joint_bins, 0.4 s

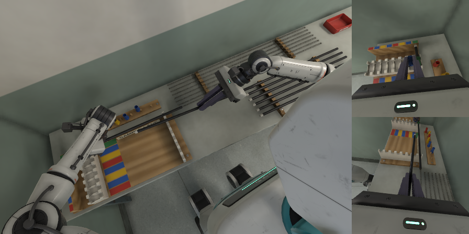R joints 53 51 -57 110 -84 57 -35, 455 -58 99, 12 74 -66, 99 -16 0, 11. L joints 106 41 -126 88 70 -93 -49, 532 443 92, 8 68 -73, 99 -11 0, 16. Torso joints 269. Base. Camera 201 147 775, 37 -13 -92, -50 -86 -8

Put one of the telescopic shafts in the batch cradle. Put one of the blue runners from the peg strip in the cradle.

128 128 128 128 128 128 128 0 123 123 125 127 122 126 135 25 128 128 128 128
